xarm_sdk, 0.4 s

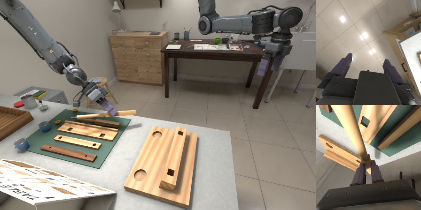R 185 -326 110, 45 45 -77, -89 16 -43, 19. L 443 337 238, 0 0 -100, 0 -100 0, 94. Base. Camera 776 -413 513, -73 39 -56, 49 87 -4
right.set_servo_cartesian([185.3, -326.3, 109.8, -150.9, 28.3, -85.3])
right.set_gripper_position(172)
left.set_servo_cartesian([443.1, 336.7, 238.4, -180.0, 0.0, 0.0])
left.set_gripper_position(850)
base.move(0.0, 0.0, 0.0)

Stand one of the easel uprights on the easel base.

right.set_servo_cartesian([230.5, -316.1, 125.4, -144.7, 19.2, -69.5])
right.set_gripper_position(107)
left.set_servo_cartesian([443.2, 336.7, 238.5, -180.0, 0.0, 0.0])
base.move(0.1, 0.1, 0.0)
